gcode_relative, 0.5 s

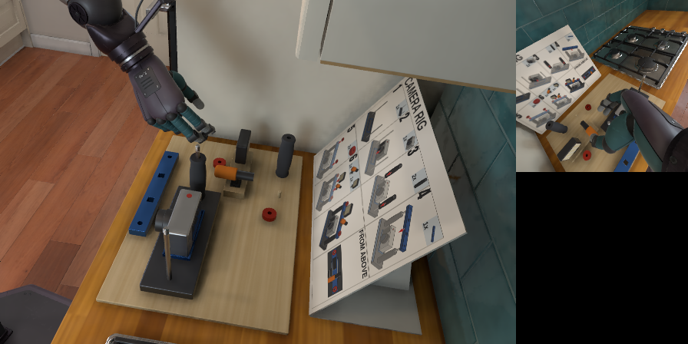R 505 277 214, 40 55 -73, 59 -77 -25, 46, tips 15 16 124, 24 77 125, 7 78 126, -10 40 66, -21 39 60. Camera 753 -267 643, -18 72 -68, 94 33 10

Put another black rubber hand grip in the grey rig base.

G91 G1 X66.9 Y33.6 Z20.8 A-2.5 B-8.8 C18.2 S46.1
